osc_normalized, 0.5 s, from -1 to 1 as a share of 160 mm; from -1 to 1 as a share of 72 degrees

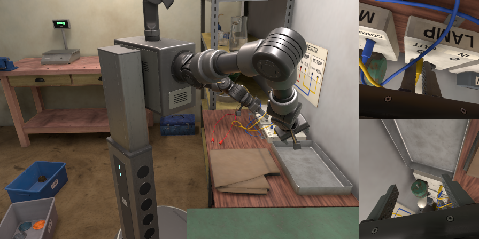R 341 -527 155, 73 12 -67, -61 55 -57, 77. L 591 -227 71, 59 -50 -64, 65 76 0, 11. Base. Camera -604 -981 672, 57 71 -41, 77 -63 -3

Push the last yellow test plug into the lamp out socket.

[0.000, 0.000, 0.000, 0.000, 0.000, 0.000, -0.39, -0.003, 0.000, -0.077, 0.000, 0.000, 0.000, 0.99, 0.000, 0.000, 0.000]
